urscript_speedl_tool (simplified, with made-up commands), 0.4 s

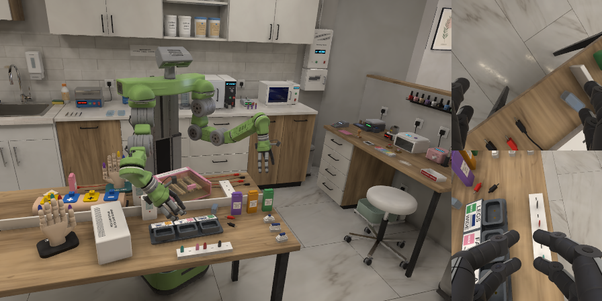R -144 658 973, 61 78 17, 22 4 -97, 15, tips 19 -15 146, 18 15 147, -18 15 146, -18 -15 146. L 258 696 1500, 19 96 -18, -36 -10 -93, 126, tips 18 74 147, 18 -74 147, -18 -74 147, -18 74 147. Base. Camera 836, 2 38 93, 100 -5 0

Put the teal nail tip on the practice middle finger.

right: speedl(in_tool([0.003, -0.003, -0.003, 0.00, 0.00, 0.00]), a=5)
right: rq_move(226)
right: set_thumb([0.000, 0.000, 0.000])
right: set_index([0.000, 0.000, 0.000])
right: set_middle([0.000, 0.000, 0.000])
right: set_ring([0.000, 0.000, 0.000])
left: speedl(in_tool([-0.001, -0.004, -0.003, 0.00, 0.00, 0.00]), a=5)
left: rq_move(0)
left: set_thumb([0.000, 0.000, 0.000])
left: set_index([0.000, 0.000, 0.000])
left: set_middle([0.000, 0.000, 0.000])
left: set_ring([0.000, 0.000, 0.000])
set_base([0.074, -0.070, 0.108])
